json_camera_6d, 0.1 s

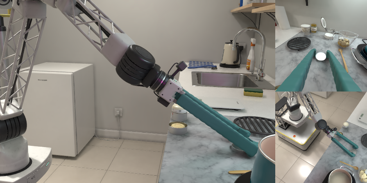R 331 152 829, 82 56 8, -7 24 -97, 67. Camera 374, 1 -97 -24
{"arm": {"position": [0.331, 0.152, 0.829], "rotation": [0.564, -0.791, -0.236, -0.066, 0.242, -0.968], "gripper": 0.067}}

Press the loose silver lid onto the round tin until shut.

{"arm": {"position": [0.329, 0.146, 0.830], "rotation": [0.563, -0.791, -0.237, -0.068, 0.241, -0.968], "gripper": 0.056}}
